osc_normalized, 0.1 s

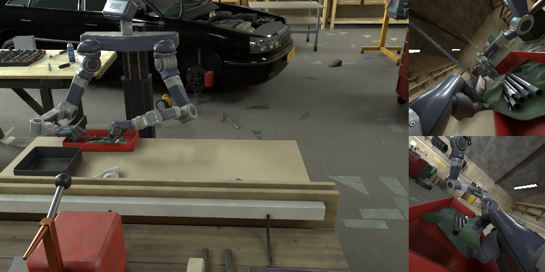R 433 -177 860, 0 63 -78, 1 78 63, 40, tips 15 19 125, 24 74 126, 6 75 125, -10 40 67, -21 39 59. L 480 -18 901, 21 -56 -80, 0 82 -57, 0, tips 16 -38 125, 26 -46 124, 6 -44 123, -10 -43 56, -22 -42 51. Base. Camera 2220 527 1744, -90 -5 -43, -5 100 -1

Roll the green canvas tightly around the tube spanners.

[0.000, 0.000, 0.000, 0.000, 0.000, 0.000, 0.16, 0.000, 0.000, 0.000, 0.000, 0.000, 0.000, 0.000, 0.000, 0.000, 0.000, 0.000, 0.000, 0.000, 0.000, 0.000, 0.000, 0.000, 0.000, 0.000, 0.000, 0.000, 0.99, 0.000, 0.000, 0.000, 0.000, 0.000, 0.000, 0.000, 0.000, 0.000, 0.000, 0.000, 0.000, 0.000, 0.000, 0.000, 0.000, 0.000, 0.000]
